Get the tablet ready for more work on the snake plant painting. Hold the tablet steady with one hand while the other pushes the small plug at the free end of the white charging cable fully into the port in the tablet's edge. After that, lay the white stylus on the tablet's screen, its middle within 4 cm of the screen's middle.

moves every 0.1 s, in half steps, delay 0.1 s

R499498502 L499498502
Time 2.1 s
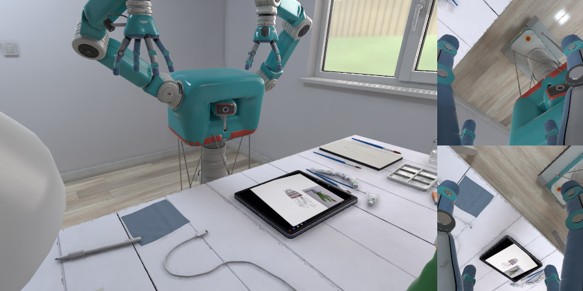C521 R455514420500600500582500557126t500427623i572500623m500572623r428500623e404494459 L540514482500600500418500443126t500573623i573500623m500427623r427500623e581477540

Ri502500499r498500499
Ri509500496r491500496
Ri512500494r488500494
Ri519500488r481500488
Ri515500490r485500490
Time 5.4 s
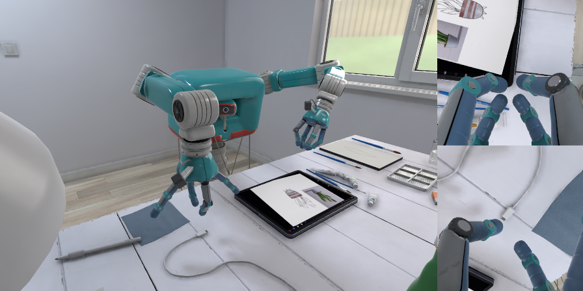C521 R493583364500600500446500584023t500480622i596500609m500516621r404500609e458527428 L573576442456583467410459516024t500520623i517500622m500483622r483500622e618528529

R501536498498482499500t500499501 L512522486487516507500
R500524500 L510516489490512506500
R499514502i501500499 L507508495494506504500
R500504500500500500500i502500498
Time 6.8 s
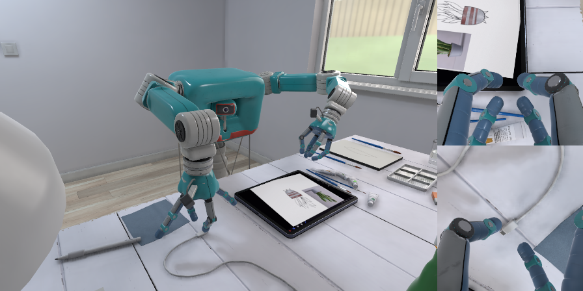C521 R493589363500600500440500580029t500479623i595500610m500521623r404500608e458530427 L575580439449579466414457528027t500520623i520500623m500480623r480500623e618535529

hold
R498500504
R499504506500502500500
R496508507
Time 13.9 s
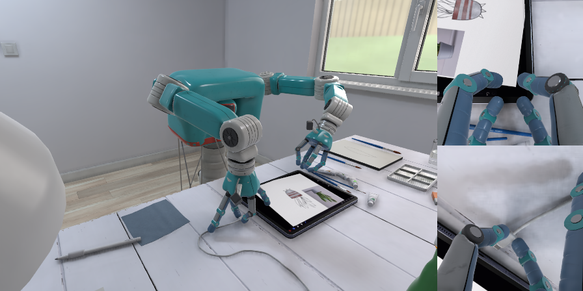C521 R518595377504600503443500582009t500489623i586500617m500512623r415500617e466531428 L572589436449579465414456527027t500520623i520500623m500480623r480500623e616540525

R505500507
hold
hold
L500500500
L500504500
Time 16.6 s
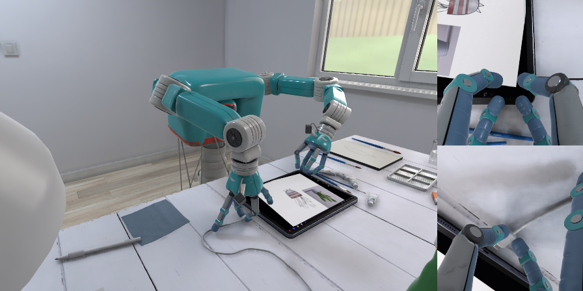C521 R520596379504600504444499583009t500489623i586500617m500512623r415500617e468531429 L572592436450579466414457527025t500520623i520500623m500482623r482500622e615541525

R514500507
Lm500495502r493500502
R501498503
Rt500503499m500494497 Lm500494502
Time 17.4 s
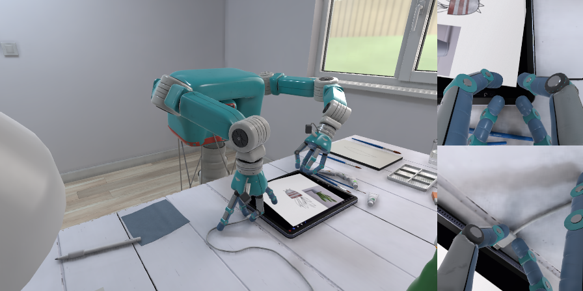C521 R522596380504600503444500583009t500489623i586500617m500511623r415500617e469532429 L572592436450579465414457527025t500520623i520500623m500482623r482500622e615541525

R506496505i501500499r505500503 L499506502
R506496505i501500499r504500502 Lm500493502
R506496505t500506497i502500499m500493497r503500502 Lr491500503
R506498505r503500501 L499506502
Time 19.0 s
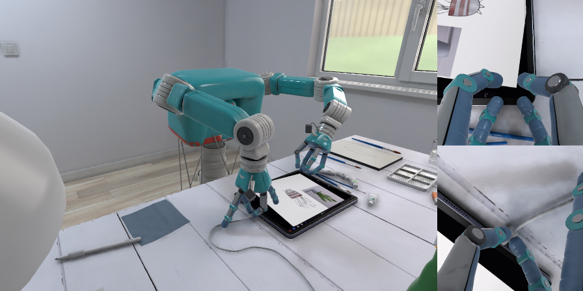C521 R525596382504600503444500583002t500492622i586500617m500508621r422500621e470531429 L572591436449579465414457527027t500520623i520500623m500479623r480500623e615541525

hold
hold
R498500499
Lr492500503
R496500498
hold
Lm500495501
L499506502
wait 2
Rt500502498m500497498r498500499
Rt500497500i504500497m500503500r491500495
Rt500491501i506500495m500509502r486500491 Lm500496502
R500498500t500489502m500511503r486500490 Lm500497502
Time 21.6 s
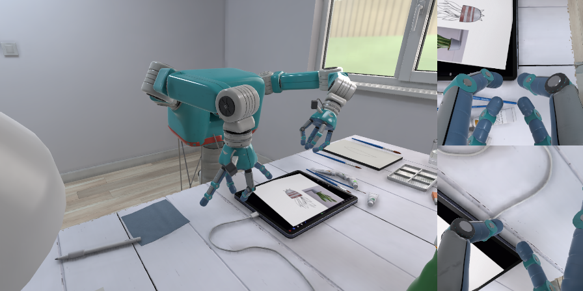C521 R510579377504600502446500584025t500480623i593500611m500519623r404500608e459522429 L578571448450579465414457527027t500520623i520500623m500480623r479500623e624529537

R403500471498506504500i503500497 L512454569
R403500471498506504500i502500498 L509458561
R404500469498506504500 L508466551
R402500468498506504500 L506472541
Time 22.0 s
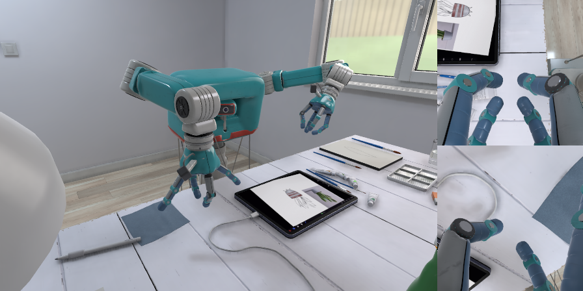C521 R491579371502600501449500586025t500480623i592500612m500519623r404500608e448521428 L580563460450579465414457527027t500520623i520500623m500480623r479500623e629525547

R403500471498506504500i502500498 L504478531e509488527
R403500471499506502500i502500498 L503484521e504488518
R403498471499508502500i502500498 L501492512e502492510
R404498469498508504500 L500496504
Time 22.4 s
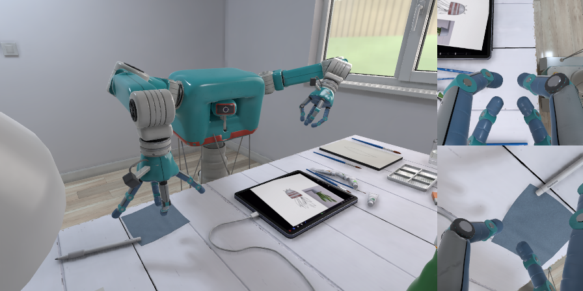C521 R467580363500600500454500589025t500480623i590500614m500519623r404500608e437523429 L581560466450579466414457527027t500520623i520500623m500480623r479500623e632522554

R404500469498506504500
R406502472498506504500i504500497
R413508476498506504500
R428516479498506504500
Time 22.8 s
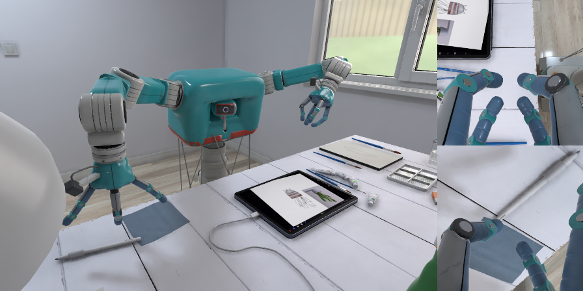C521 R449580357498600499458500591025t500480623i591500613m500519623r404500608e435526428 L581560467450579466414457527027t500520623i520500623m500480623r479500623e632522554

R454528485498506504500i503500497
R477536493498506504500i503500497
R490532497i503500497
R497524501499504502500
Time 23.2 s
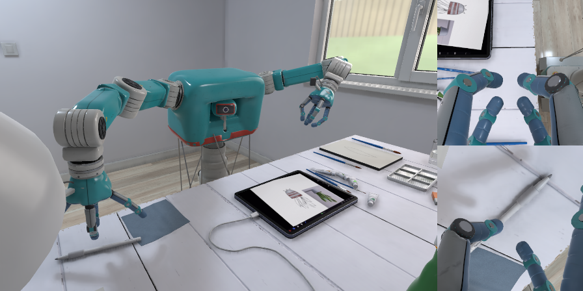C521 R440587354496600498462500592025t500480623i593500612m500519623r404500608e436533427 L581560466450579466414457527027t500520623i520500623m500480623r479500623e632522554

R501512503
R499502502
hold
hold
R500498500
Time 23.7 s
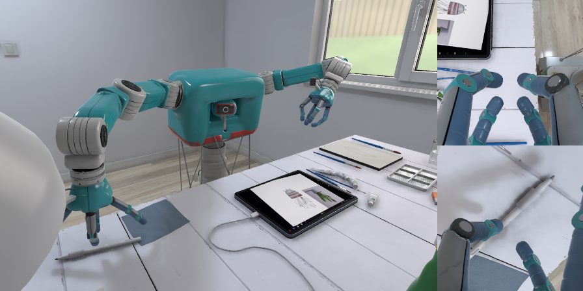C521 R440590354495600498463500593025t500480623i593500611m500519623r404500608e435534427 L581560467450579466414457527027t500520623i520500623m500480623r479500623e632522554

R503502499
R503504499499498502500
R504506497
R504506497497498501500
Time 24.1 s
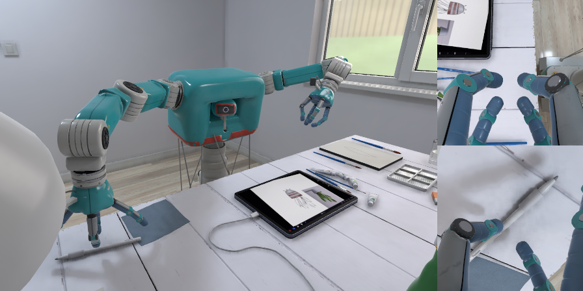C521 R441591353494600498462500593025t500480623i593500611m500519623r404500608e437535426 L581560466450579466414457527027t500520623i520500623m500480623r479500623e632522554

R505508498
R503506499500498500500
R503506499500498500500
R502508501
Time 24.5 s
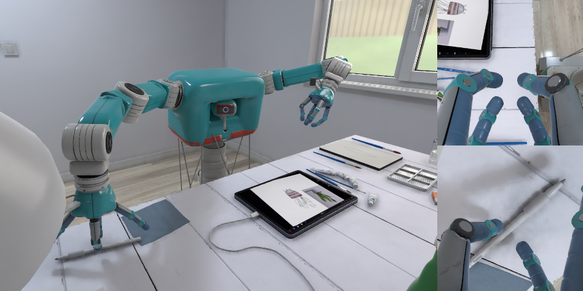C521 R442594352494600497461500592025t500480623i593500611m500519623r404500608e438537426 L581560467450579466414457527027t500520623i520500623m500480623r479500623e632522554

R499506502
R497506501
R500506500
R499504502
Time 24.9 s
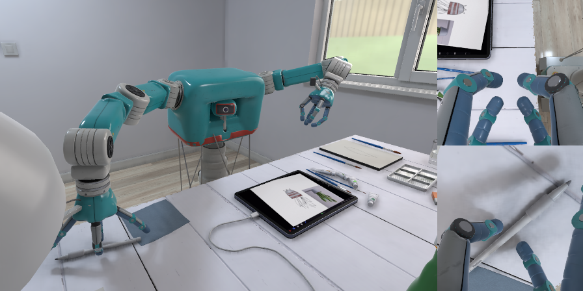C521 R442595352494600497461500592025t500480623i593500611m500519623r404500608e438538426 L581560467450579466414457527027t500520623i520500623m500480623r479500623e632522554

R499502502
R499504502
R499504502
R497504501
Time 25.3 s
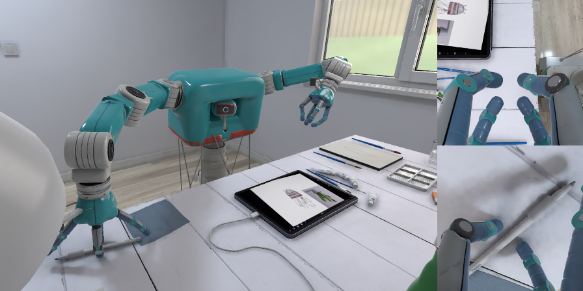C521 R442597352494600497461500592025t500480623i593500611m500519623r404500608e438538426 L581560467450579466414457527027t500520623i520500623m500480623r479500623e632522554

R499496502
R500496500t500500501m500501501
hold
hold
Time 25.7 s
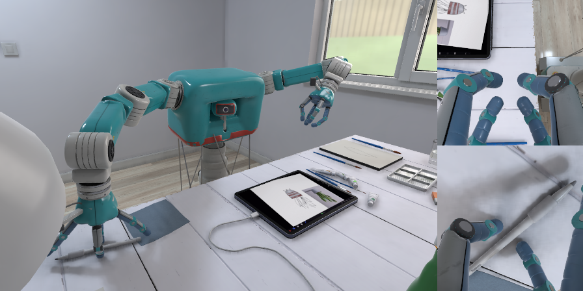C521 R442597352494600497461500592025t500480623i593500611m500519623r404500608e438538426 L581560466450579466414457527027t500520623i520500623m500480623r479500623e632522554

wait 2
Rt500506500m500495500
R497500501
R497502501t500506500m500494500
Rt500506500m500494500
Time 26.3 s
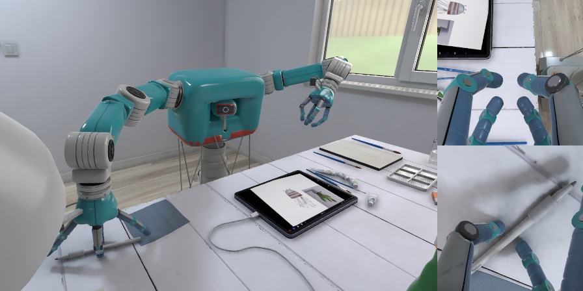C521 R442597352494600497461500592017t500485624i593500611m500516623r404500608e438539426 L581560467450579466414457527027t500520623i520500623m500480623r479500623e632522554

Rt500506500m500495500
R499504502t500506500m500494500
Rt500506500m500494500
Rt500502499m500497499
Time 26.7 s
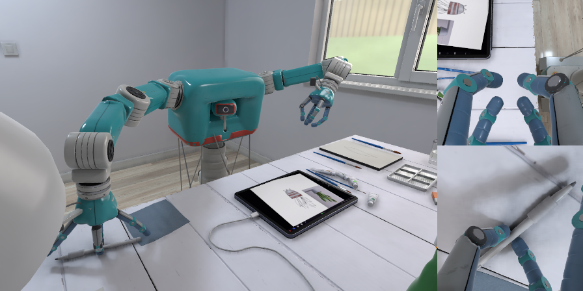C521 R442597352494600497461501592007t500491624i593500611m500511624r404500608e438538426 L581560467450579466414457527027t500520623i520500623m500480623r479500623e632522554

R499504502t500503497i502500499m500496497r501500501
Ri501500499r502500502
Rt500503498
Ri499500501r503500503
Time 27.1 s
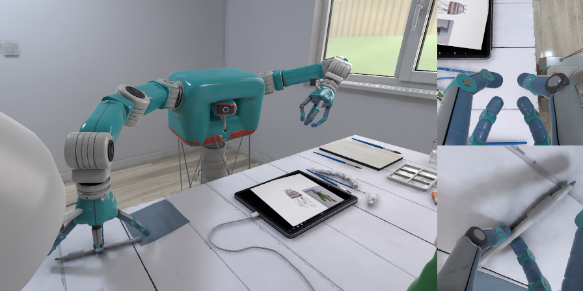C521 R442597352494600497461501592005t500491623i594500611m500510623r405500609e438538426 L581560467450579466414457527027t500520623i520500623m500480623r479500623e632522554

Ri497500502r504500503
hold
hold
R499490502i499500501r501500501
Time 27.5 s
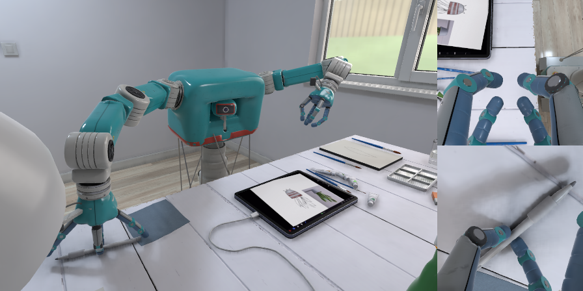C521 R442597352494600497461501592005t500492623i591500613m500510623r409500613e438538426 L581560467450579466414457527027t500520623i520500623m500480623r479500623e632522554

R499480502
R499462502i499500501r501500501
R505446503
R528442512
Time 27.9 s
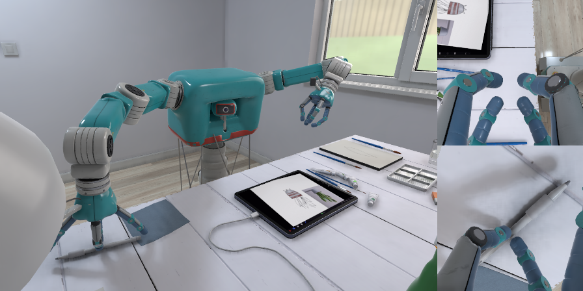C521 R442592352494600497461500592001t500494622i590500613m500508622r410500613e438535426 L581560466450579466414457527027t500520623i520500623m500480623r479500623e632522554

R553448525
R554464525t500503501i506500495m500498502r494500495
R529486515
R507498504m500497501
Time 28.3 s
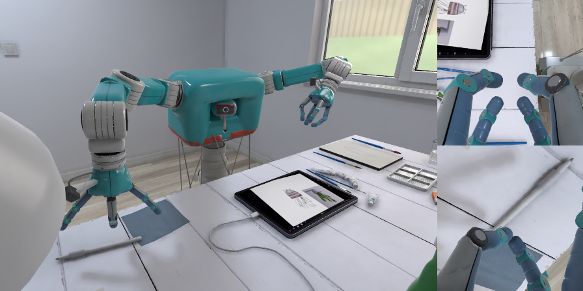C521 R451583356494600497461501592000t500494622i591500613m500507622r409500613e435527428 L581559467450579466414457527027t500520623i520500623m500480623r479500623e632522554

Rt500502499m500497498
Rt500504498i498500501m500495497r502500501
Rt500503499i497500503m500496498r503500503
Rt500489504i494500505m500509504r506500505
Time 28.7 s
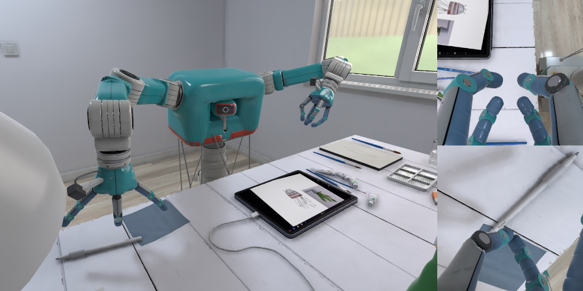C521 R452583357494600497461500592000t500496623i594500610m500506623r406500610e435527428 L581560467450579466414457527027t500520623i520500623m500480623r479500623e632522554

Rt500467507i488500508m500530507r512500508
Rt500446503i483500510m500554503r517500510
Rt500451498i484500509m500554498r516500509
Rt500465494r511500506
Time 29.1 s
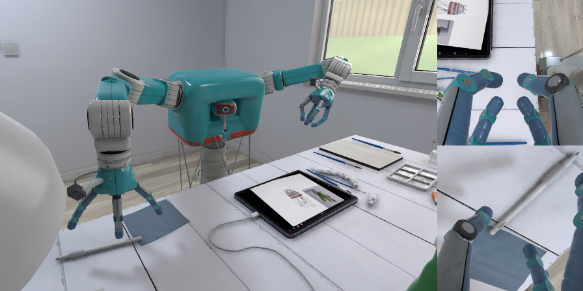C521 R452583357494600497461500592090t500447629i579500620m500551630r421500620e435527428 L581560467450579466414457527027t500520623i520500623m500480623r479500623e632522554

Rt500481494i494500503m500522493
Rt500490496
Rt500495498
R497496501500502500500t500505500i493500500m500497499r506500500
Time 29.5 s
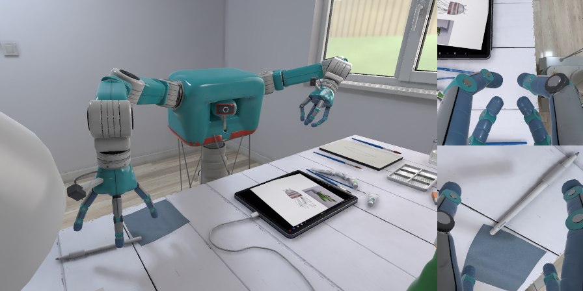C521 R452583357494600497461500592126t500428623i573500623m500571623r427500623e435527428 L581560467450579466414457527027t500520623i520500623m500480623r479500623e632522554

R496498500500506500500t500513500i488500500m500488500r512500500
R496500500500510500500i489500500m500488500r511500500
R494500499498514499500t500509499i489500499m500489499r510500499
R489500499498518499500t500505500i489500500m500489500r511500500
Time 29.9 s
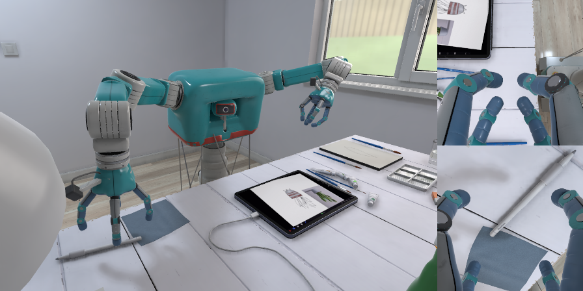C521 R451583356494600497468501595104t500441623i560500623m500558623r440500623e435528428 L581560466450579466414457527027t500520623i520500623m500480623r479500623e632522554

R487502498498518499500t500504500i489500500m500488500r511500500
R489504499501518498500t500504500i488500500m500488500r512500500
R490502497501518498500t500506500i488500500m500488500r511500500
R490502497498518499500t500508500i488500500m500488500r512500500
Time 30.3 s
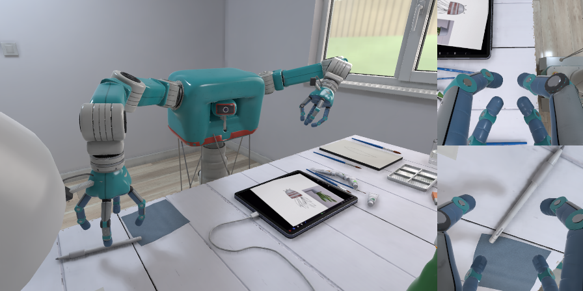C521 R449584356494600498480501598087t500446623i548500623m500546623r452500623e436529428 L581560467450579466414457527027t500520623i520500623m500480623r479500623e632522554

R489502499498518499500t500509500i488500500m500488500r512500500
R487502498498518499500t500509500i488500500m500488500r512500500
R488502496499518497500t500508500i488500500m500488500r512500500
R488504496501518498500t500511500i488500500m500488500r513500500
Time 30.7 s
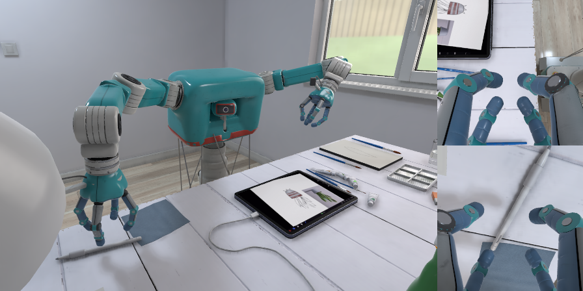C521 R447585355495600498493502600063t500457623i534500623m500533623r465500624e436530427 L581560467450579466414457527027t500520623i520500623m500480623r479500623e632522554

R489504499500520500500t500512500i494500500m500494500r506500500
R491504500498518499500t500513500i494500500m500495500r506500500
R489502499498518499500t500512500r504500500
R492504498498518499500t500505498i490500497m500490497r510500497
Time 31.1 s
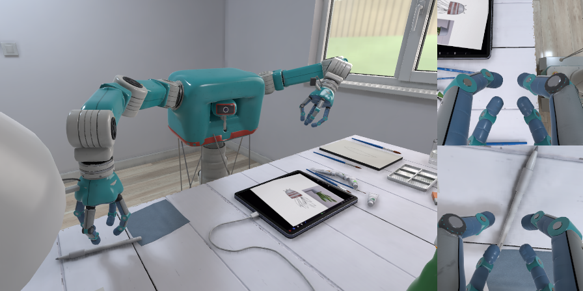C521 R445587354495600498508502600040t500471624i525500623m500524623r475500624e437532427 L581560467450579466414457527027t500520623i520500623m500480623r479500623e632522554

R494508499498518499500t500500499i499500500m500499500r502500500
R494508499501518498500t500502500
R496506500501518498500i503500501r497500501
R500506500498518499500
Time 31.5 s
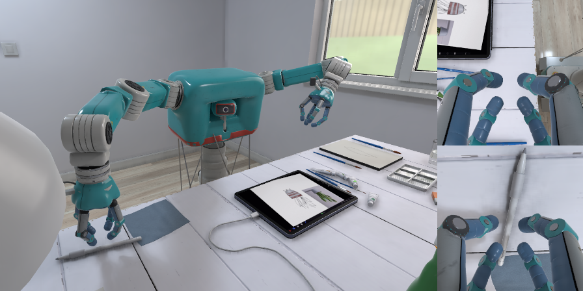C521 R443589353496600499522502598033t500475623i522500623m500521623r479500623e438534426 L581560467450579466414457527027t500520623i520500623m500480623r479500623e632522554

R499504502498518499500
R498502504498518499500
R499502502500516500500
R497500501500510500500
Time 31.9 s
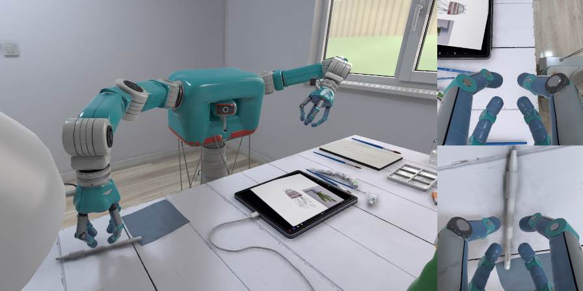C521 R443591354496600498535503594032t500477623i523500623m500522623r477500623e437534427 L581560467450579466414457527027t500520623i520500623m500480623r479500623e632522554

hold
hold
hold
R502500501501502498500
